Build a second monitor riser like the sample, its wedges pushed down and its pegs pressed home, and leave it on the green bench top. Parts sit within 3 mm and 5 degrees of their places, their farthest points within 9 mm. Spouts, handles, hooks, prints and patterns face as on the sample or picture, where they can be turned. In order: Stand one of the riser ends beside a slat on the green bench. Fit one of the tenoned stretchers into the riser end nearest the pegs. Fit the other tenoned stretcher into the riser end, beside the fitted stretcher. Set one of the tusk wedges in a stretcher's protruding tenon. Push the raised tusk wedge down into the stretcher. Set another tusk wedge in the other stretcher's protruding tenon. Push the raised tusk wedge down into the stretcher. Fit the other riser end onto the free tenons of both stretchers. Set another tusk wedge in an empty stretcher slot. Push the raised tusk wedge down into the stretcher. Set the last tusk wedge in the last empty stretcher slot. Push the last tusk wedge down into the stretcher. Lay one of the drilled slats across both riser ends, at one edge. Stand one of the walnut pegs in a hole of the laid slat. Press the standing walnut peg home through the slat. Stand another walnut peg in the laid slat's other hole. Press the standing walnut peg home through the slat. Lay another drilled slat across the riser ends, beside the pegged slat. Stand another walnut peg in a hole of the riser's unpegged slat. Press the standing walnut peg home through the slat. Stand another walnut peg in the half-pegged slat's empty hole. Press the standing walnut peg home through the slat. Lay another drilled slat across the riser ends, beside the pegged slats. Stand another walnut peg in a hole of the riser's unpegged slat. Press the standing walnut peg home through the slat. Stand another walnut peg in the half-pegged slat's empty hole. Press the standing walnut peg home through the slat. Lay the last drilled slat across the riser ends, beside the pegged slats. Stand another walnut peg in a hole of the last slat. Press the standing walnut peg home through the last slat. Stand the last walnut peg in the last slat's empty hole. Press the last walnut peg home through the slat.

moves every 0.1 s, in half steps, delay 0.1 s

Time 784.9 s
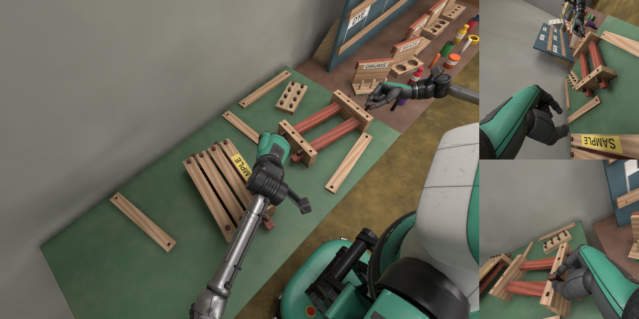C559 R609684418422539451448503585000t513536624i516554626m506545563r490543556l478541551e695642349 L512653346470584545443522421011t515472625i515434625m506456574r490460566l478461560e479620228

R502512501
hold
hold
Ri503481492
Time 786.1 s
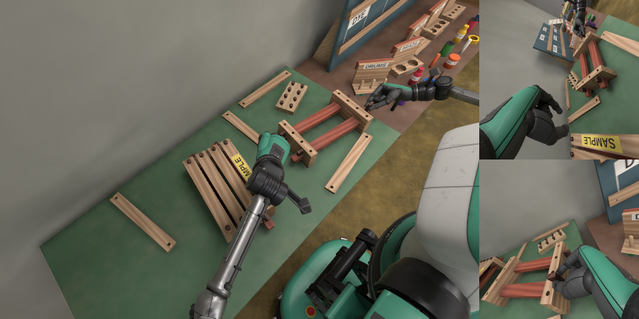C559 R609685418420541456455508589000t512536624i516554626m506545563r490543556l478541551e696641346 L512653346470584545443522421011t515472625i515434625m506457574r490460566l478461560e479620228

R500498500
Ri500479490
R501500498
R500502500497500503500e499512497
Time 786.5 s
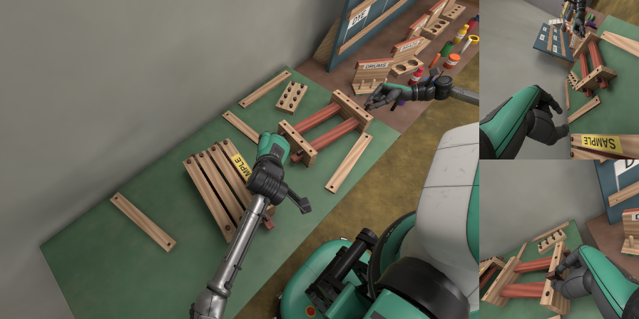C559 R609685418420541456455508589000t515537625i518555626m506545563r490543556l478541551e696641346 L512653346470584545443522421011t515472625i515434625m506457574r490460566l478461560e479620228

R500504500496500505500i503480492e499516497
R500504500e497520497
R498504499498500504500t501520492i504481492e499512497
R498504499e497506501
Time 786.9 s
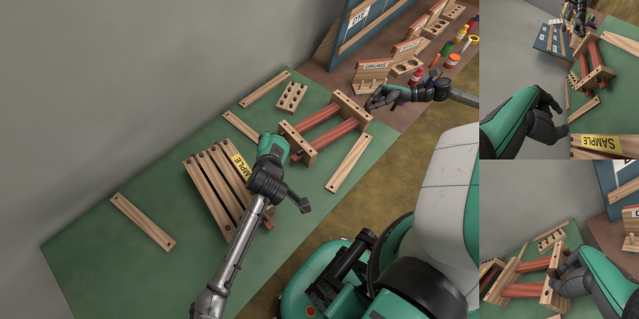C559 R609685418419538455455508589000t521537625i516555626m506545563r490543556l478541551e696644346 L512653346470584545443522421011t515472625i515434625m506457574r490460566l478461560e479620228

R501512498t499520492e498502504
Re498500504
hold
Rt498519493
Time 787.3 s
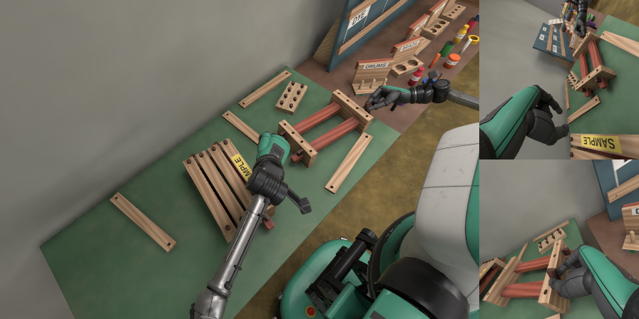C559 R609687418419537455455508589000t520537625i516555626m506545563r490543556l478541551e696644346 L512653346470584545443522421011t515472625i515434625m507457574r490460566l478461560e479620228

hold
hold
Rt497519492i504480491
hold
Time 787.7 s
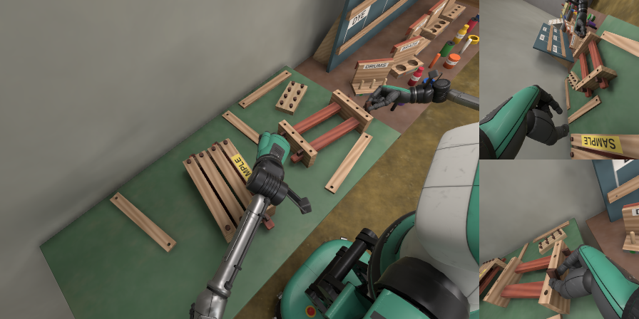C559 R609687418419537455455508589000t520537625i516555626m506545563r490543556l478541551e696645346 L512653346470584545443522421011t515472625i515434625m506457574r490460566l478461560e479620228

R499500497
hold
hold
Rt496519493i504479492
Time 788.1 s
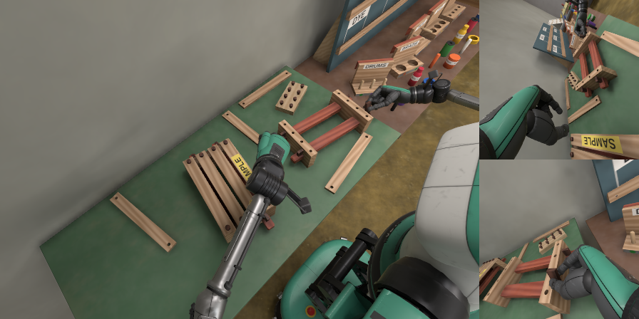C559 R609687418419537455455508589000t519537624i516555626m506545563r490543556l478541551e696645346 L512653346470584545443522421011t515472625i515434625m506457574r490460566l478461560e479620228

Rt496517494i504481493
R500498500t495515495i503483494
R500496500t495513496i502485495
R500496500t495511496i502487495
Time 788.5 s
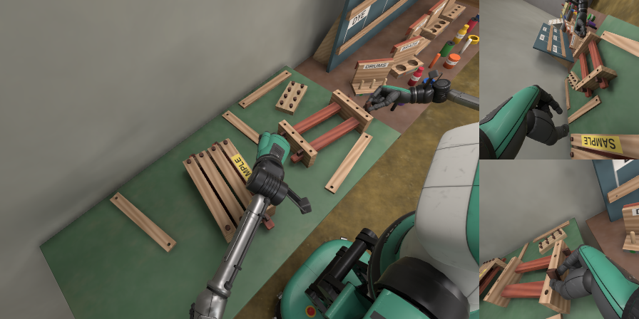C559 R609687418419537455455508589000t518536625i516555626m506545563r490543556l478541551e696644346 L512653346470584545443522421011t515472625i515434625m506457574r490460566l478461560e479620228

R502494501i502488495
R504484502502496501500t497510497i502488496
R503470503505492502500t497510497i502489496
R500462504506490505500t499509498i502490497m500500501
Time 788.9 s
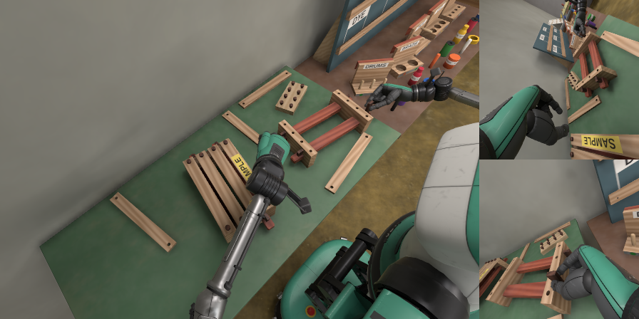C559 R609684418420538454453507588000t514536625i516555626m506545563r490543556l478541551e696644346 L512653346470584545443522421011t515472625i515434625m506457574r490460566l478461560e479620228

R500458504506490505500t502509498r500500501
R502460505506490505500i501491497
R500466504505490504500m500500501l501500501
R485480493504494502500i501491497
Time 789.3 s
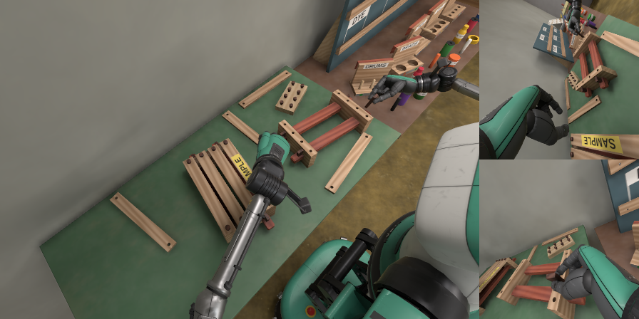C559 R610677419422537450447502585000t513535625i517555626m506545563r490543557l478541551e695644347 L512653346470584545443522421011t515472625i515434625m506457574r490460566l478461560e479620228

R471492482503498499500
R459496473t503509497m500500501
R455498469503500499500r500499501
R457500470502500496500
